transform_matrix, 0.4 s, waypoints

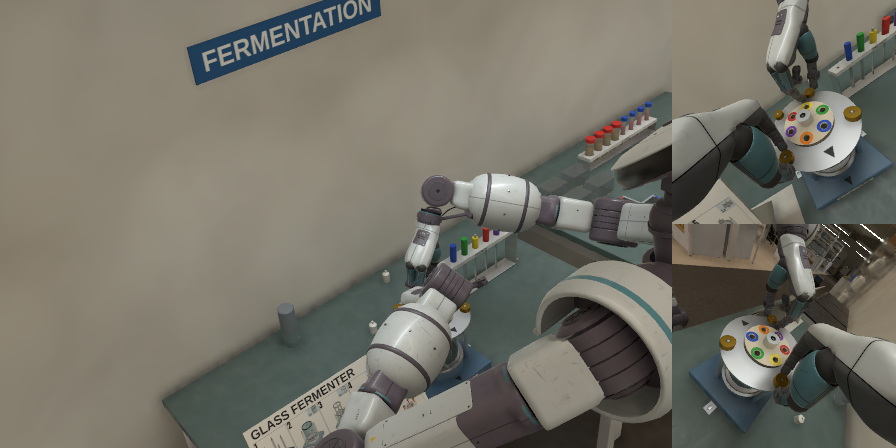R 679 -16 209, 0 1 -100, -29 96 1, 11, tips 21 36 153, 23 81 155, 9 54 93. L 560 104 210, 1 0 -100, -100 7 -1, 13, tips 22 -35 154, 23 -81 155, 9 -54 92. Base. Camera -386 929 1378, 70 -46 -55, -61 -78 -12
right matrix: -0.958 -0.288 -0.001 0.679 -0.288 0.957 0.015 -0.016 -0.004 0.015 -1.000 0.209; gripper: 0.011; thumb: 0.021 0.036 0.153; index: 0.023 0.081 0.155; middle: 0.009 0.054 0.093
left matrix: -0.072 -0.997 0.015 0.560 -0.997 0.072 0.000 0.104 -0.001 -0.015 -1.000 0.210; gripper: 0.013; thumb: 0.022 -0.035 0.154; index: 0.023 -0.081 0.155; middle: 0.009 -0.054 0.092
base: 0.000 0.000 0.000

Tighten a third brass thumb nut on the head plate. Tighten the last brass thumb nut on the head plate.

right matrix: -0.931 0.366 0.011 0.677 0.366 0.931 0.012 -0.017 -0.005 0.015 -1.000 0.209; gripper: 0.000; thumb: 0.027 0.078 0.135; index: 0.031 0.040 0.136; middle: 0.009 0.054 0.088
left matrix: -0.677 -0.735 0.017 0.561 -0.736 0.677 0.000 0.103 -0.012 -0.013 -1.000 0.210; gripper: 0.000; thumb: 0.023 -0.057 0.147; index: 0.027 -0.059 0.147; middle: 0.009 -0.054 0.089
